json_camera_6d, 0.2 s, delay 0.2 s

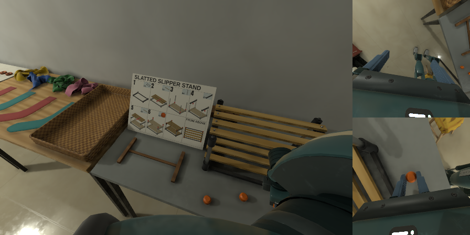R 345 291 505, 28 82 49, -49 56 -66, 27. L -447 118 260, 0 74 67, 90 -29 32, 110. Base. Camera 1407, 0 -74 -67
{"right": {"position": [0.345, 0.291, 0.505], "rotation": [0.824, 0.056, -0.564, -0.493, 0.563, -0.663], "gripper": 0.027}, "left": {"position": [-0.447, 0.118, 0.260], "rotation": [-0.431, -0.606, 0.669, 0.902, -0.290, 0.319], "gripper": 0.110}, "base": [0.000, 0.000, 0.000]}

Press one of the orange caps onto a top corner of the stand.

{"right": {"position": [0.410, 0.253, 0.445], "rotation": [0.872, 0.012, -0.490, -0.422, 0.526, -0.738], "gripper": 0.016}, "left": {"position": [-0.447, 0.118, 0.260], "rotation": [-0.431, -0.606, 0.668, 0.902, -0.290, 0.319], "gripper": 0.110}, "base": [0.000, 0.000, 0.000]}
